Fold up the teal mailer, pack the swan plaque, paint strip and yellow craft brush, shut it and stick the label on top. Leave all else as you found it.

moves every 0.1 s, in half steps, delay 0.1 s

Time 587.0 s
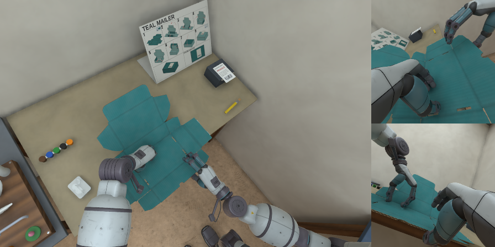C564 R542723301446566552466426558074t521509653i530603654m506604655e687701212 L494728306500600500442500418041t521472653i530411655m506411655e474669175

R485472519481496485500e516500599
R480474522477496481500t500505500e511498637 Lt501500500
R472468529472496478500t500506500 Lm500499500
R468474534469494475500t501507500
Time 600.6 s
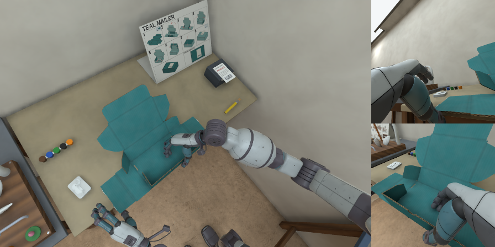C564 R527727310488587453420520557067t522511653i530599654m508598652e665690288 L464726257441547566560580496105t521505653i530379655m506379655e548699113

hold
hold
hold
L491472498507498488500
L485444496511494476500
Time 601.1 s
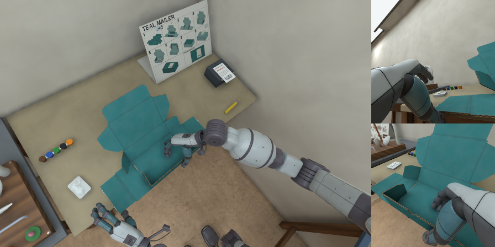C564 R527727310488587453420520557067t522511653i530599654m508599652e665690288 L464726257442547566560580496105t521505653i530379655m506379655e548699114

L483438499514492470500
L486452502514492470500
L486466504513492467500
L488476508513492464500
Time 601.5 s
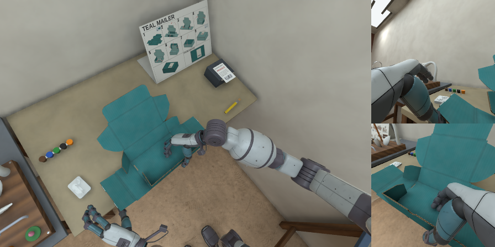C564 R527727310488587453420520557067t522511653i530599654m508599652e665690288 L461714256449552569576565507106t521506653i530379655m506379655e554700115

L490480510513492464500
L491482511513492464500e480504515
L493484512513492464500t501499500e472504513
L493484515511494463500e469504516
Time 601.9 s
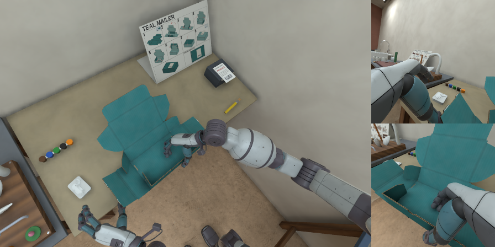C564 R527727310488587453420520557067t522511653i530599654m508599652e665690288 L460710258460557572589541517106t521505653i529379655m506379655e553701118

L498488522509496463500e465504521
L502488530507498462500t501500500e461504530
L507494533505498461500e461504533
L505492535505498461500t502501500e463504537
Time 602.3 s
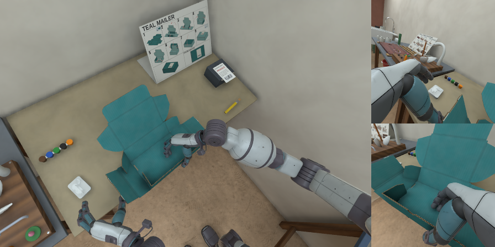C564 R527727310488588453420520557067t522511653i530599654m508599652e665690288 L460707263475560576597514521105t521504653i529379655m506379655e546702122

L505492535507500462500e466504539
L505496535507500462500e467506538
L504500537504504463500e460502537
L504502544503510464500e450498537
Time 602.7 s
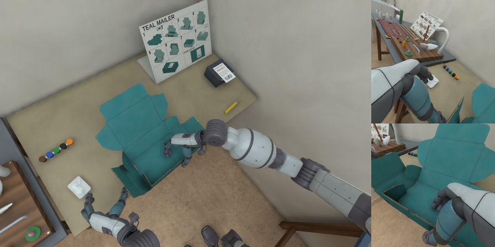C564 R527727310488587453420520557067t522511653i530599654m508599652e665690288 L463706270491560579597486521105t521504653i529379655m506379655e539703130

L503506548503514464500
L504512549500516464500
L504510549500518464500
L506510551502518466500t501502500
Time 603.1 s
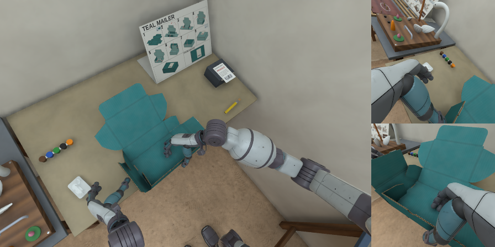C564 R527727310488588453420520557067t522511653i530599654m508599652e665690288 L465707281518557580590458509105t522504653i529379655m506379655e526702140

L504512549502520471500
L504512547503524477500
L502510545502532484500
L504510544505536491500
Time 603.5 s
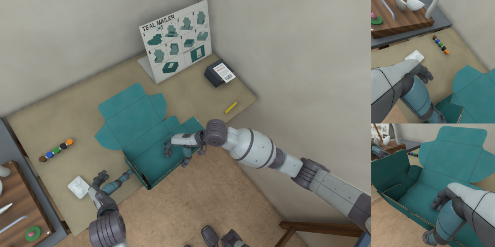C564 R527727310488588453420520557067t522511653i530599654m508599652e665690288 L467709290539551577583444495107t522506653i529379655m506379655e519701146

L504510544505538494500t500499500
L504512544507538495500
L504510547507538495500
L505512545507536495500
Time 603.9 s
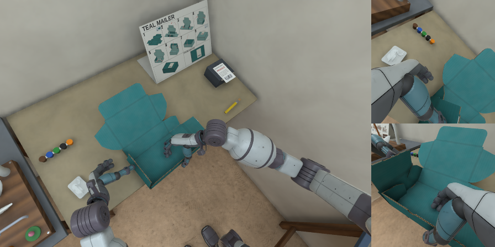C564 R527727310488588453420520557067t522511653i530599654m508599652e665690288 L469710298561545565575441470106t522506653i529379655m506379655e507696152

L505510545507536495500t500499500
L505510542505534494500
L502506527502522497500
L500504513i501500500
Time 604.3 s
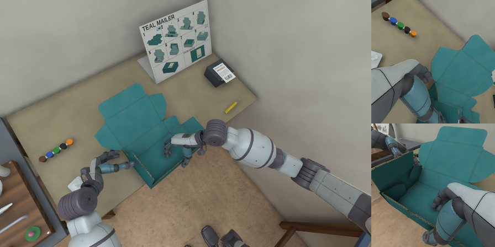C564 R527727310489588453420520557067t522511653i530599654m508599652e665690288 L471712306578540548562439450107t521506653i529379655m506379655e499692163

Lt500498500
hold
hold
hold
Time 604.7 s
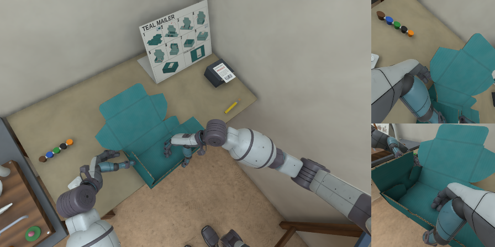C564 R527727310488588453420520557067t522511653i530599654m508599652e665690288 L471712306578540548562440449106t521505653i529379655m506379655e498691165

L507506511509498495500t500495500m500503500
L512508520516496490500t500492500m500506500
L517510524521494486500t500489500m500509500
L517506524520494488500t501488501m500510500
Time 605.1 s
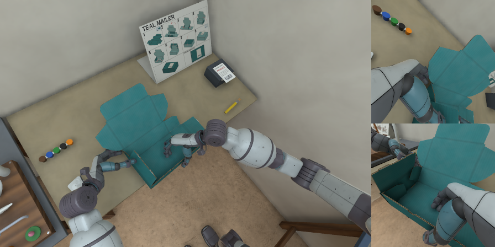C564 R527727310488588453420520557067t522511653i530599654m508599652e665690288 L473712309579533551559441446100t520501653i530379655m506383654e501693166

L517506514513494493500t501487501m500511500
L513502506508494499500t501486501m500511500
L514504498503494502500t501488500m500501500
L512502497503494502500t501490500m500497500
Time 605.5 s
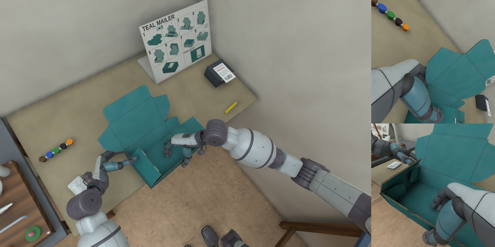C564 R527727310488588453420520557067t522511653i530599654m508599652e665690288 L476712311579524557559443442083t521491653i530379655m506396655e507696166

L512502497503494502500t500490500
L512504497503496502500t500490500
L511502499502494504500t500491500
L511504499502494504500t500492500
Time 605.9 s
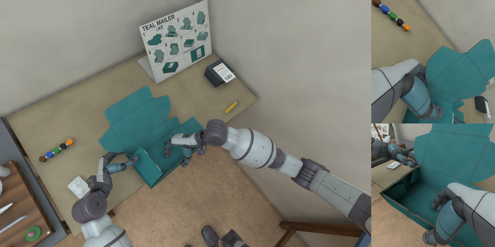C564 R527727310488588453420520557067t522511653i530599654m508599652e665690288 L478711310577524559561446443078t522482654i530379655m506390655e510698163

L511504499502494504500t500501500i500503501
L510502500502494504500t500496499i500508501m500504500
L510502500503494505500t500490498i500511501m500506499
L511504499503494505500t500488498i500509501m500506499
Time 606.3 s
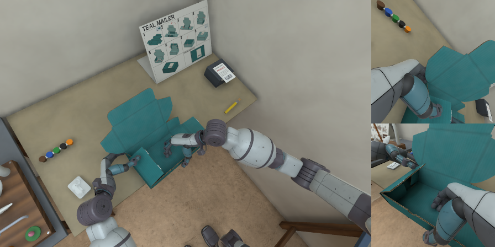C564 R527727310488588453420520557067t522511653i530599654m508598652e665690288 L479711309573525563565449444071t523479653i530385655m506391655e513699160

L510506500502492507500t500487498i500508500m500508499
L508508503504490508500t499489498i500507500m500508500
L506510505505490509500t499490498i500506499m500508499
L506510505505492509500t499490498i500506499m500508499
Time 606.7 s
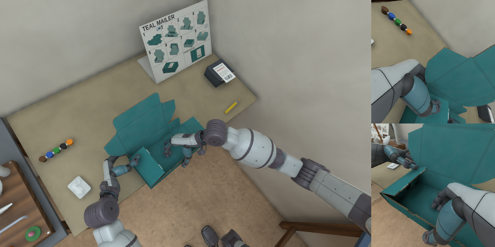C564 R527727310488587453420520557067t522511653i530599654m508599652e665690288 L481711309568527568571454447052t524469652i530395656m506398654e518701158

L508512503506490512500t499490498i500506499m500508499
L508516503506488515500t498490499i500506500m500509500
L509518502504486518500t498490499i500505500m500508500
L509516502502486520500t498489498i500505499m500508500
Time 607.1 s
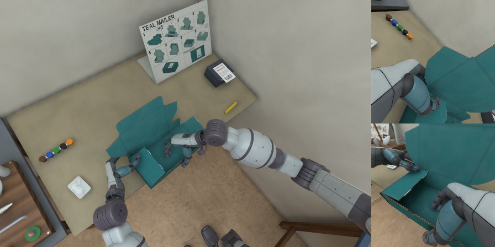C564 R527727310488588453420520557067t522511653i530599654m508599652e665690288 L481712309561529574578463450038t526463651i530403655m506406654e524703156

L509518502500490516500i500504499m500508499
L505516504499496507500t495494499i500501499m500507499
Lt494499500i500498500
Lt495502501i500497500m500502500
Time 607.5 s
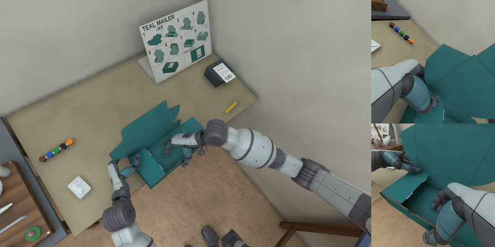C564 R528727310488587453420520557067t522511653i530599654m508599652e665690288 L482714309554533577584470454028t527458651i530407654m506412654e530705154

Lt495503501i500497500
L502512497495488503500t495507502i500497501m500498501e527506496
L503518490490474510500t495517502i500496501m500492501e550512491
L504522482487466513500t494524501i500495500m500487500e563514489
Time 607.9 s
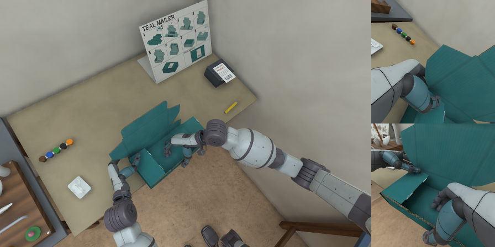C564 R527727310488588453420520557067t522511653i530599654m508598652e665690288 L482715309546537581588471462038t529464653i530402655m506409654e534706154

L504524482486464514500t492523500m500489500e568514495
L504518485486464514500t489518499i500498500e570512505
L507514488483464515500t487512499e566510514
L507512491482466514500t485509499e559508519
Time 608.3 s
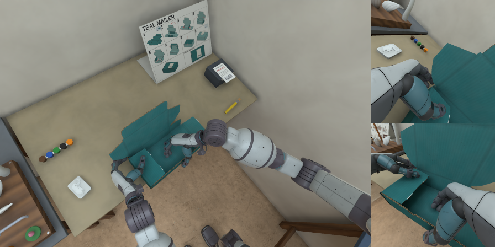C564 R527727310488588453420520557067t522511653i530599654m508599652e665690288 L481716305525545586596476485067t531486653i530398654m506398654e544708154

L507510491482466514500t483505499e548506523
L508510493480464515500t482503499e537504524
L508510493480464515500t481500499e523504523
L508510496482464516500t479497499e510502526
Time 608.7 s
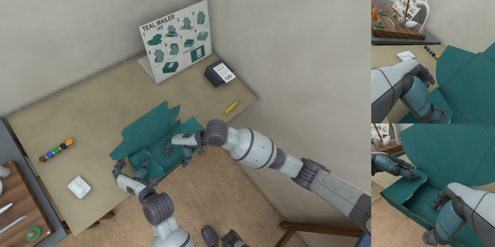C564 R528727310488588453420520557067t522511653i530599654m508599652e665690288 L481716303500556583598482512074t528493653i530398655m506398654e553709158

L508514496482464516500t479495499e499500527
L510516497482464516500t479492499e488498531
L508520499480464515500t480491499e476498537
L506522499479462517500t479489498e465496544
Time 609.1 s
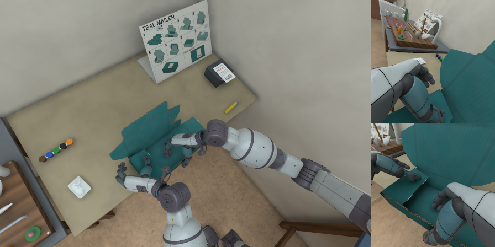C564 R528727310488588453420520557067t522512653i530599654m508600652e665690288 L483715300476562575592491537075t525493653i530398655m506398654e553709163

L502526501478462518500t480488498e457494550
L500530503477462520500t479486497e450490557
L498534503475462521500t479485497e447486563
Rm498499502 L491536505478472518500t479483497e460488550
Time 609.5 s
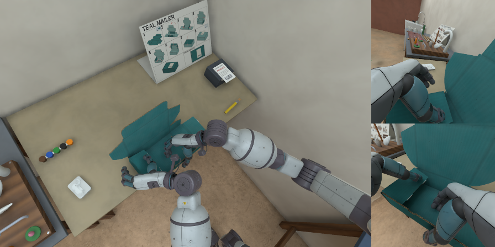C564 R528727310488588453420520557067t522512653i530599654m508601652e665690288 L485714299455565561581500559075t524493653i530398655m506398654e546708171

Ri500504500m498503502 L485538506t478482497
Lt478481497
Lt478480497
Rm498502503 Lt477478497
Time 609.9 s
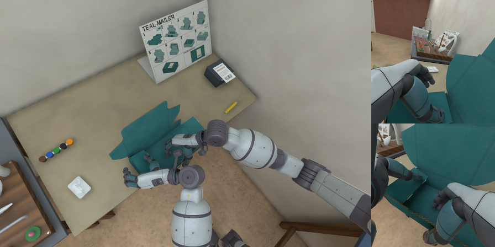C564 R528727310488587453420520557069t522513653i530602654m508602652e665690288 L486713299450565557577503564074t524492653i530398655m506398654e542707175

Ri500501500 L479530507487502500500t477477496
Rm498503504 L478518511492510488500t477476496
R500526497493500492500m497503504 L477510510495518483500t477477495e458494485
Rm497505505 L481506505497522485500t480477495e431488471
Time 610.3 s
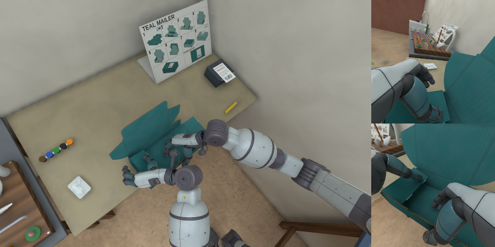C564 R528727310488587453420520557069t522512653i530603654m508600652e665690288 L485713301459568561580495559069t518487653i530398655m506398654e541707175

Rm496507505 L483506499500526487500t484480495e431486455
Rm496508505 L483512499504530488500t489483496e460492448
R504528495m495509504 L483516502509534492500t491489497e475496442
Rm495510504 L486512504512534492500t498497499e468492441
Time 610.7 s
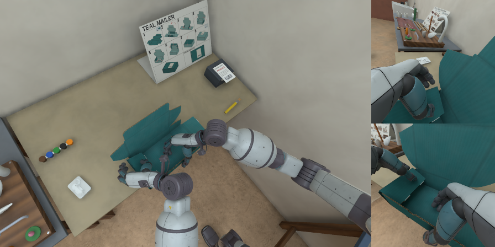C564 R527727310488588453420520557069t521512653i530603654m507599653e665690288 L483713302480568570589483542053t504472650i530398655m506398654e530705167

Rm496511504 L486514504513534490500t501500500e456486440
Rt500501501m496512504 L485516506515534491500t504503501e449482439
Rm496513504 L487514507516534492500t506505502e446478442
Rm496514504 L488512508518534494500t507507502e445476446
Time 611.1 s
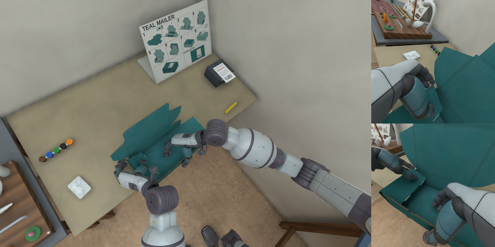C564 R527726310488587453420520556069t521511653i530603654m506599654e665690288 L482714304502561579595474517055t507474651i530398655m506398654e523703156

Rt500502500m496515504 L488510511517534495500t507507502e443472450
Rm496515504 L488514511517534495500t509507502e439468454
Rt500502500m496516504 L490510513518534494500t510506501e434462461
Rm496517504 L491512511518534494500t508505501e429458464
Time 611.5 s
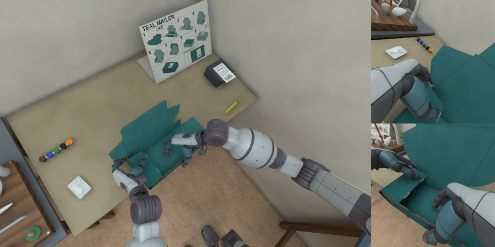C564 R528726310488587453420520556069t521512654i530603654m506600654e665690288 L482714307524551583595471490064t518483653i530398655m506398654e511697147

Rm496518503 L494510511517534491500t505504500e421450471
L495512509516534487500e412442479
Rm496519503 L497510508516532487500e409434486
Rt499501499m496520503 L498510503513528487500t499500500e408428493
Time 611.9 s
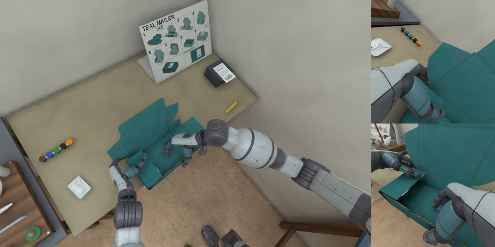C564 R528726310488587453420520556069t521512654i530603654m506600654e665690288 L483715309547539580588467464069t525487654i530398655m506398654e495688142

L499506494509520492500t498500500e432442492
Rm496521503 L503504487502510497500t497500499
Rt500501500m496522503 L510504485497506498500t497499499
Rm496523503 L510498487497504498500t496499499
